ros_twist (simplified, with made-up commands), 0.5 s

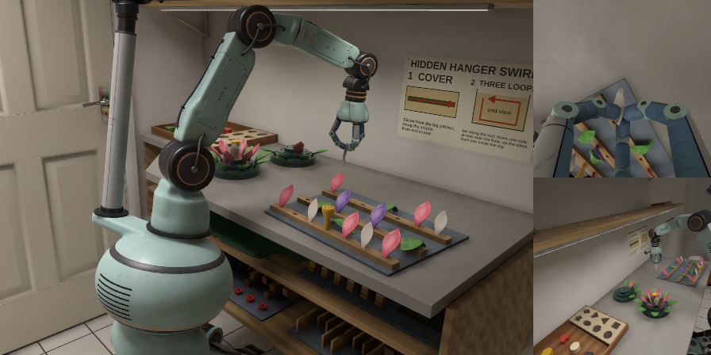R 423 -212 133, -3 7 -100, 25 -97 -7, 3, tips 0 -11 133, 7 5 132, -8 5 132. Base. Camera -830 -818 499, 77 55 -32, 59 -81 2

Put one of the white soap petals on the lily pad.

twist: {linear: {x: 0.123, y: 0.203, z: 0.018}, angular: {x: 0.05, y: -0.03, z: -1.07}}
gripper: {position: 0.000}
thumb: {thumb_x: 0.000, thumb_y: 0.000, thumb_z: 0.000}
index: {index_x: 0.002, index_y: 0.000, index_z: 0.002}
middle: {middle_x: -0.002, middle_y: -0.003, middle_z: 0.000}
cmd_vel: {linear: {x: 0.000, y: 0.000}, angular: {z: 0.000}}
